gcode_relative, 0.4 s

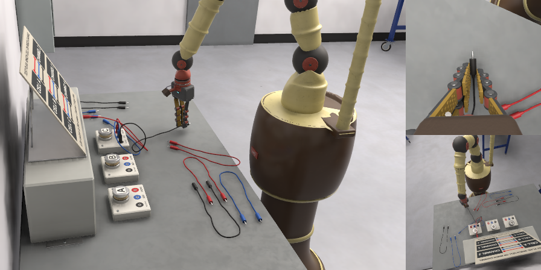R 425 -247 864, -8 -4 -100, -40 92 -1, 11. Base. Camera 929 1383 1736, -30 -83 -48, -95 30 8

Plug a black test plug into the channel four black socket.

G91 G1 X15.3 Y-0.6 Z68.2 A1.5 B-0.7 C21.5 S0.0
